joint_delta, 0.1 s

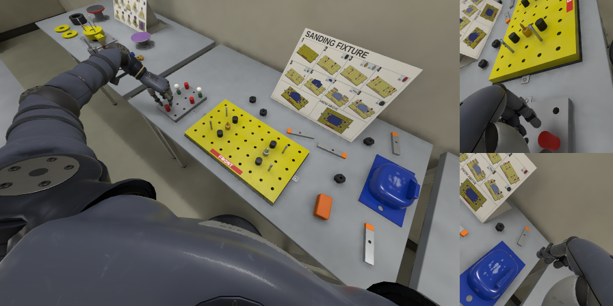R joints 82 111 -58 124 94 -73 21, 361 -469 319, 0 0 -100, 100 -8 0, 96, tips 15 -12 123, 21 106 124, 4 106 125, -13 107 122, -28 104 102. L joints 58 63 -62 53 116 -85 -97, 514 492 62, 0 0 -100, -17 98 0, 17, tips 15 -24 124, 15 -69 126, 7 -44 74, -10 -40 66, -21 -39 59. Torso joints 737. Base. Head 21 61. Camera 111 23 580, 45 17 -88, 36 -93 0

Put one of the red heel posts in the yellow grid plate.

Rt500500500i500500500m500500500r500500500l500500500 L493496500495499505494499t500500500i500500500m500500500r500500500l499500500 B500500500
